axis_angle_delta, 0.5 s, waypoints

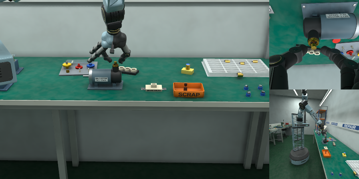R 707 322 142, 21 38 -90, -82 57 5, 30, tips 0 -28 176, 30 119 162, 0 26 178, -30 120 161. Base. Camera 27 -1075 681, 45 79 -41, 87 -49 -1

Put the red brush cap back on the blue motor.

position: -2.0 6.9 2.6; rotation: -0.78 0.31 0.55 8.4; gripper: 5.1; thumb: 0.0 -1.1 0.0; index: 0.0 0.5 -0.4; middle: 0.0 1.0 0.0; ring: 0.0 0.3 -0.3
base: 0.0 0.0 0.0
